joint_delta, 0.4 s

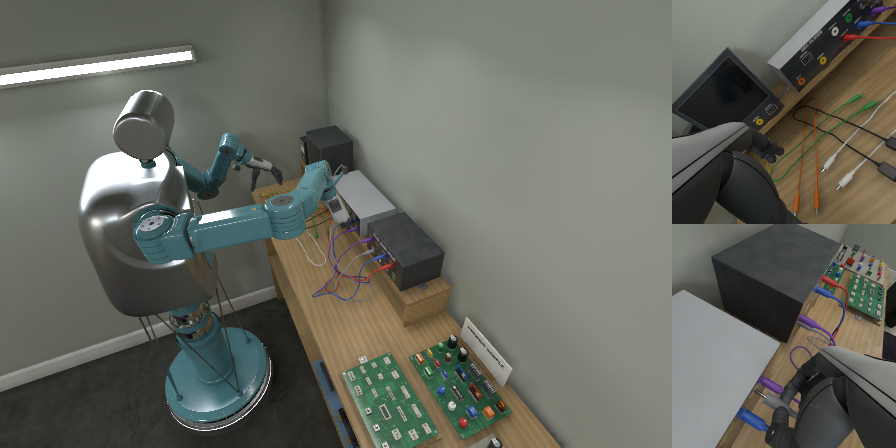R joints 101 18 -100 77 77 -86 160, 605 -109 977, 31 40 -86, -1 -91 -42, 0, tips 18 36 106, 19 56 108, 7 45 63. L joints 28 29 -10 141 27 -115 32, 415 240 986, 0 0 -100, -100 0 0, 96, tips 15 12 123, 21 -106 124, 4 -106 125. Torso joints 306. Base. Camera 219 -1002 1743, 29 73 -62, 92 -40 -4

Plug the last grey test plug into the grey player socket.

R498495501486499502491500t502519488i504481485m500500500 L500500500499500501500500
